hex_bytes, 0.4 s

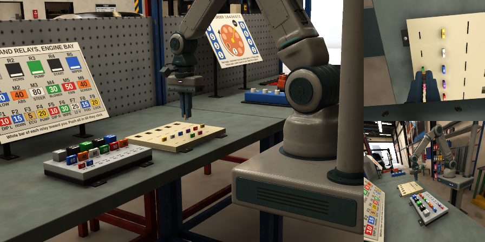R 4 292 1415, 1 100 0, -79 1 61, 4. Base. Camera 1247, -1 22 98, 100 4 0

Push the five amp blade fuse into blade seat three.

CBA8347FD800800800FAC800800800
